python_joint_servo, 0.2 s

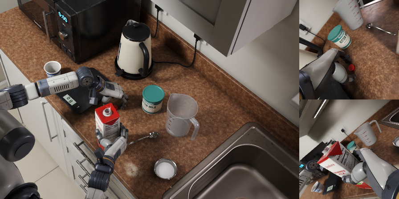R joints 1 21 -29 114 20 -24 83, 454 21 133, 29 93 -20, 95 -30 -1, 61, tips 13 10 124, 21 85 125, 4 86 126, -13 88 122, -27 88 110. L joints 47 26 -41 63 54 -54 -14, 591 151 16, 4 -2 -100, -86 50 -4, 47, tips 15 -15 124, 24 -77 125, 6 -77 125, -10 -40 66, -21 -39 60. Torso joints 678. Camera 4 -556 1248, 46 41 -79, 74 -67 8
right.servo_j([0.017, 0.368, -0.498, 1.998, 0.343, -0.416, 1.457])
right.gripper.move(0.061)
right.move_thumb(0.013, 0.010, 0.124)
right.move_index(0.021, 0.085, 0.125)
right.move_middle(0.004, 0.086, 0.126)
right.move_ring(-0.013, 0.088, 0.122)
right.move_little(-0.027, 0.088, 0.110)
left.servo_j([0.818, 0.459, -0.720, 1.106, 0.938, -0.934, -0.238])
left.gripper.move(0.047)
left.move_thumb(0.015, -0.015, 0.124)
left.move_index(0.024, -0.077, 0.125)
left.move_middle(0.006, -0.077, 0.125)
left.move_ring(-0.010, -0.040, 0.066)
left.move_little(-0.021, -0.039, 0.060)
torso.move(0.678)

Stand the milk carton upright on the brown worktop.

right.servo_j([0.019, 0.366, -0.501, 1.994, 0.343, -0.419, 1.456])
right.gripper.move(0.046)
right.move_thumb(0.012, 0.035, 0.120)
right.move_index(0.020, 0.071, 0.124)
right.move_middle(0.004, 0.078, 0.124)
right.move_ring(-0.013, 0.085, 0.122)
right.move_little(-0.028, 0.089, 0.109)
left.servo_j([0.813, 0.457, -0.720, 1.099, 0.940, -0.925, -0.245])
left.gripper.move(0.046)
left.move_thumb(0.015, -0.017, 0.125)
left.move_middle(0.006, -0.078, 0.125)
left.move_ring(-0.010, -0.040, 0.067)
